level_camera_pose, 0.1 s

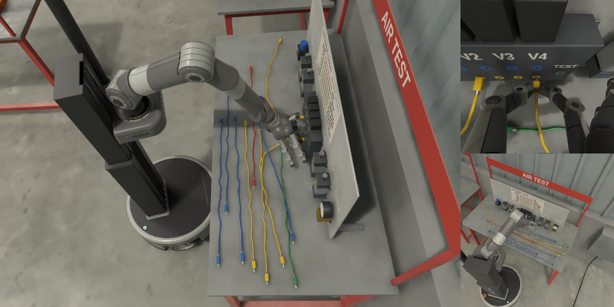R 197 1302 807, 65 76 -4, -7 0 -100, 6, tips 0 -18 175, 30 126 155, 0 12 177, -30 126 155. Base. Camera 1368, -7 87 49, 100 8 0
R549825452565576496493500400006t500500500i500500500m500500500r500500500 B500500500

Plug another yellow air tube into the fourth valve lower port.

R550826452565576496493500400000t500529485m500458473
